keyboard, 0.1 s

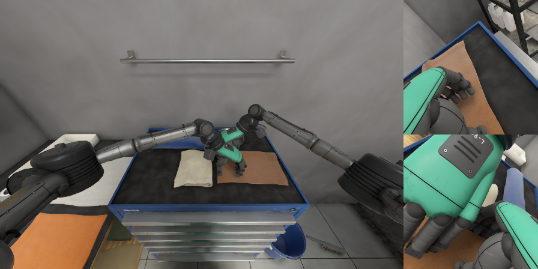R 107 438 418, 1 100 -8, -100 1 0, 52, tips 15 13 124, 21 80 125, 4 81 125, -12 81 122, -27 83 109. L 107 435 320, 0 100 -8, -100 0 1, 52, tips 15 -13 124, 21 -80 126, 4 -80 125, -13 -81 122, -27 -83 109. Base. Head 0 36. Camera 580, 0 61 79, 100 0 0

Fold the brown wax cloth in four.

R> f3 s1 x1 L> f4 s1 x1
